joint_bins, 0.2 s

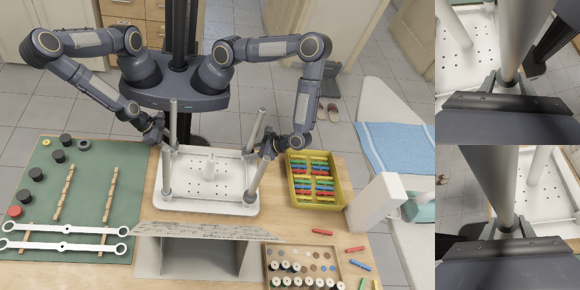R joints 24 58 30 127 10 -1 -104, 345 9 82, 5 71 -71, 100 -6 1, 49. L joints 49 45 14 96 1 65 -143, 352 313 82, -22 -67 -71, -95 30 0, 49. Torso joints 580. Base. Camera 1086 64 1061, -61 10 -79, 0 99 13

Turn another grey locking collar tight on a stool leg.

138 147 144 154 140 45 150 106 109 139 128 111 98 155 113 107 129 128 128 128
